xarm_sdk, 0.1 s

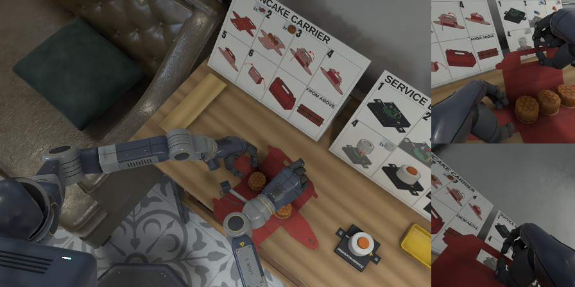R 647 -58 109, 82 -4 -57, 57 -3 82, 1, tips 18 34 109, 20 56 108, 6 44 63, -10 43 56, -22 42 51. L 574 60 19, 7 -56 -83, -99 4 -11, 32, tips 15 -23 124, 24 -70 125, 7 -71 125, -10 -40 66, -22 -40 60. Base. Camera 202 -188 1291, 26 26 -93, 73 -69 1
right.set_servo_cartesian([647.3, -57.6, 109.2, 125.0, -0.3, 87.2])
right.set_gripper_position(11)
right.move_thumb(18.3, 34.0, 108.5)
right.move_index(19.6, 56.4, 108.2)
right.move_middle(6.4, 44.2, 63.4)
right.move_ring(-10.0, 43.2, 55.7)
right.move_little(-21.9, 41.8, 51.1)
left.set_servo_cartesian([574.3, 60.3, 18.8, -172.5, -33.3, -96.7])
left.set_gripper_position(287)
left.move_thumb(15.0, -23.1, 123.6)
left.move_index(23.7, -70.4, 125.2)
left.move_middle(6.7, -70.6, 124.8)
left.move_ring(-9.8, -40.0, 65.8)
left.move_little(-21.6, -39.6, 59.7)
base.move(0.0, 0.0, 0.0)

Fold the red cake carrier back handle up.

right.set_servo_cartesian([647.6, -57.4, 108.4, 125.1, -0.1, 87.2])
right.set_gripper_position(340)
right.move_thumb(14.3, 8.0, 125.5)
right.move_index(19.6, 91.4, 127.3)
right.move_middle(4.4, 66.2, 116.4)
right.move_ring(-10.0, 40.2, 58.7)
right.move_little(-20.9, 40.8, 53.1)
left.set_servo_cartesian([573.8, 59.9, 11.0, -172.4, -32.9, -96.7])
left.set_gripper_position(314)
left.move_thumb(7.0, -20.1, 124.6)
left.move_index(23.7, -70.6, 125.2)
left.move_middle(6.7, -70.8, 124.9)
left.move_ring(-9.9, -40.2, 65.5)
left.move_little(-21.4, -39.6, 59.8)
